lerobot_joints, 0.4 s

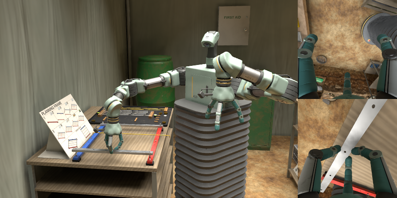R joints 84 18 -91 66 -127 98 -28, 621 -115 73, 6 1 -100, -69 -72 -5, 24, tips 0 -26 147, 15 11 144, -12 11 144. L joints 120 72 -91 108 -132 148 -111, 383 417 327, 0 0 -100, 0 -100 0, 142, tips 0 82 147, 71 -41 147, -71 -41 147. Torso joints 356. Base. Camera 1301 1243 743, -54 -80 -26, -83 56 -2
{"right_j1.pos": 83.7, "right_j2.pos": 18.5, "right_j3.pos": -91.4, "right_j4.pos": 66.4, "right_j5.pos": -126.5, "right_j6.pos": 97.8, "right_j7.pos": -27.6, "right_grip.pos": 17, "right_thumb_x.pos": 0.0, "right_thumb_y.pos": -25.6, "right_thumb_z.pos": 147.0, "right_index_x.pos": 14.9, "right_index_y.pos": 10.6, "right_index_z.pos": 143.9, "right_middle_x.pos": -12.3, "right_middle_y.pos": 10.9, "right_middle_z.pos": 143.9, "left_j1.pos": 119.7, "left_j2.pos": 71.9, "left_j3.pos": -91.0, "left_j4.pos": 107.7, "left_j5.pos": -132.1, "left_j6.pos": 147.8, "left_j7.pos": -110.6, "left_grip.pos": 100, "left_thumb_x.pos": 0.0, "left_thumb_y.pos": 82.0, "left_thumb_z.pos": 146.6, "left_index_x.pos": 71.1, "left_index_y.pos": -41.1, "left_index_z.pos": 146.5, "left_middle_x.pos": -71.1, "left_middle_y.pos": -41.0, "left_middle_z.pos": 146.5, "t1.pos": 355.9, "forward.pos": 0.0, "left.pos": 0.0, "turn_left.pos": 0.0}

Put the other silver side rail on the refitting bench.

{"right_j1.pos": 82.9, "right_j2.pos": 18.4, "right_j3.pos": -91.3, "right_j4.pos": 66.4, "right_j5.pos": -126.8, "right_j6.pos": 96.7, "right_j7.pos": -26.9, "right_grip.pos": 6, "right_thumb_x.pos": 0.0, "right_thumb_y.pos": -8.1, "right_thumb_z.pos": 139.5, "right_index_x.pos": 16.9, "right_index_y.pos": 2.6, "right_index_z.pos": 142.9, "right_middle_x.pos": -11.1, "right_middle_y.pos": -2.0, "right_middle_z.pos": 140.5, "left_j1.pos": 119.7, "left_j2.pos": 71.9, "left_j3.pos": -91.0, "left_j4.pos": 107.7, "left_j5.pos": -132.1, "left_j6.pos": 147.8, "left_j7.pos": -110.6, "left_grip.pos": 100, "left_thumb_x.pos": 0.0, "left_thumb_y.pos": 82.0, "left_thumb_z.pos": 146.6, "left_index_x.pos": 71.1, "left_index_y.pos": -41.1, "left_index_z.pos": 146.5, "left_middle_x.pos": -71.1, "left_middle_y.pos": -41.0, "left_middle_z.pos": 146.5, "t1.pos": 356.0, "forward.pos": 0.1, "left.pos": 0.0, "turn_left.pos": 0.0}
